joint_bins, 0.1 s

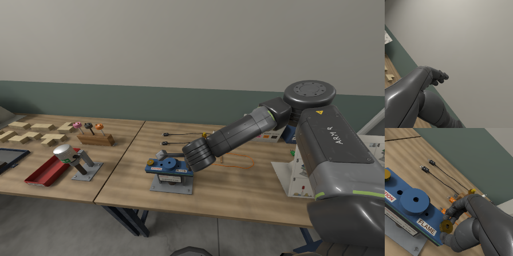R joints 105 32 -113 130 53 -83 117, 394 -96 976, 1 4 -100, 98 -21 0, 20, tips 14 29 124, 24 64 125, 6 65 125, -10 43 56, -22 42 51. L joints 24 119 34 142 -114 51 -19, 332 184 1448, 71 -70 -8, -70 -68 -19, 96, tips 15 12 123, 21 -106 124, 4 -106 125, -13 -107 122, -28 -104 102. Torso joints 329. Base. Head -15 38. Camera 82 -22 1432, 75 -20 -63, -26 -97 0

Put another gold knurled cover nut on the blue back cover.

124 121 132 122 138 115 147 15 128 128 128 128 128 128 128 128 128 128 128 128 128 128 128 128 128 128 128 128 128 128 255 128 128 128 128 128 128 128 128 128 128 128 128 128 128 128 128 128 128 128 128 128
